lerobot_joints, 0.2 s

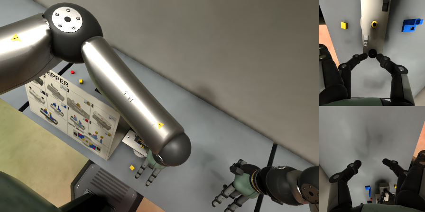R joints 114 76 -123 119 -79 0 -49, 405 -415 1007, -1 0 -100, -100 1 1, 52, tips 0 -35 145, 23 103 129, 0 34 147, -23 103 129. L joints 92 -17 -107 93 -72 0 18, 341 -157 950, 1 0 -100, 100 -4 1, 20, tips 0 20 145, 23 -101 130, 0 -18 146, -23 -101 131. Torso joints 832. Base. Camera 274 -121 1582, 37 10 -93, 51 -85 11
{"right_j1.pos": 113.9, "right_j2.pos": 76.5, "right_j3.pos": -123.1, "right_j4.pos": 119.1, "right_j5.pos": -79.1, "right_j6.pos": -0.2, "right_j7.pos": -48.6, "right_grip.pos": 41, "right_thumb_x.pos": 0.0, "right_thumb_y.pos": -35.5, "right_thumb_z.pos": 145.1, "right_index_x.pos": 23.0, "right_index_y.pos": 102.8, "right_index_z.pos": 129.1, "right_middle_x.pos": 0.0, "right_middle_y.pos": 34.1, "right_middle_z.pos": 146.6, "right_ring_x.pos": -23.0, "right_ring_y.pos": 102.7, "right_ring_z.pos": 129.1, "left_j1.pos": 92.0, "left_j2.pos": -16.6, "left_j3.pos": -107.4, "left_j4.pos": 93.4, "left_j5.pos": -71.9, "left_j6.pos": 0.3, "left_j7.pos": 17.7, "left_grip.pos": 16, "left_thumb_x.pos": 0.0, "left_thumb_y.pos": 20.0, "left_thumb_z.pos": 145.2, "left_index_x.pos": 23.0, "left_index_y.pos": -101.2, "left_index_z.pos": 130.5, "left_middle_x.pos": 0.0, "left_middle_y.pos": -18.0, "left_middle_z.pos": 146.4, "left_ring_x.pos": -23.0, "left_ring_y.pos": -101.0, "left_ring_z.pos": 130.7, "t1.pos": 832.1, "forward.pos": 0.0, "left.pos": 0.0, "turn_left.pos": 0.0}

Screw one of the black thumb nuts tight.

{"right_j1.pos": 114.9, "right_j2.pos": 76.6, "right_j3.pos": -123.1, "right_j4.pos": 119.3, "right_j5.pos": -79.9, "right_j6.pos": 0.4, "right_j7.pos": -48.5, "right_grip.pos": 41, "right_thumb_x.pos": 0.0, "right_thumb_y.pos": -35.5, "right_thumb_z.pos": 145.4, "right_index_x.pos": 23.0, "right_index_y.pos": 102.7, "right_index_z.pos": 129.2, "right_middle_x.pos": 0.0, "right_middle_y.pos": 33.9, "right_middle_z.pos": 146.7, "right_ring_x.pos": -23.0, "right_ring_y.pos": 102.7, "right_ring_z.pos": 129.2, "left_j1.pos": 92.5, "left_j2.pos": -16.9, "left_j3.pos": -106.7, "left_j4.pos": 93.1, "left_j5.pos": -72.7, "left_j6.pos": 1.0, "left_j7.pos": 46.6, "left_grip.pos": 17, "left_thumb_x.pos": 0.0, "left_thumb_y.pos": 20.4, "left_thumb_z.pos": 144.5, "left_index_x.pos": 23.0, "left_index_y.pos": -103.1, "left_index_z.pos": 129.1, "left_middle_x.pos": 0.0, "left_middle_y.pos": -18.2, "left_middle_z.pos": 146.4, "left_ring_x.pos": -23.0, "left_ring_y.pos": -103.2, "left_ring_z.pos": 128.5, "t1.pos": 825.5, "forward.pos": -0.1, "left.pos": 0.2, "turn_left.pos": 0.0}
